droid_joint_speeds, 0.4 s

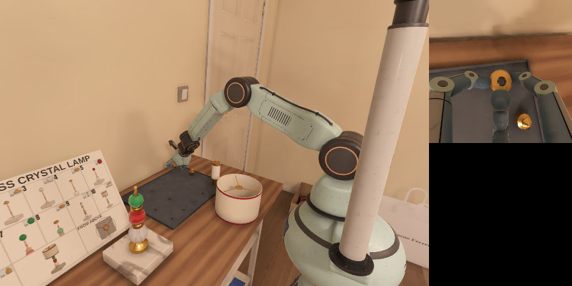R joints 6 60 78 103 -15 13, 718 -138 47, 52 -30 -80, -57 -82 -6, 30, tips 0 -24 137, 20 14 150, 18 -10 95. Torso joints 321. Base. Camera 13 726 612, 46 -81 -35, -86 -51 7

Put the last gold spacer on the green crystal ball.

[-0.04, -0.18, 0.19, -0.15, 0.02, 0.06, 0.89, 0.000, 0.000, 0.000, 0.000, 0.000, 0.000, 0.000, 0.000, 0.000, 0.000, 0.000, 0.000, 0.000]
